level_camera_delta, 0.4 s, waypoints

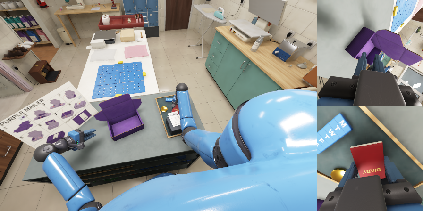R 144 777 553, 0 100 0, 91 0 -42, 67. L -404 658 294, 38 62 68, 17 -77 61, 20. Base. Camera 819, -1 80 60, 100 1 0

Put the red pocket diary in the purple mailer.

R467421487508483500495 L497483521494496466495 B500500500
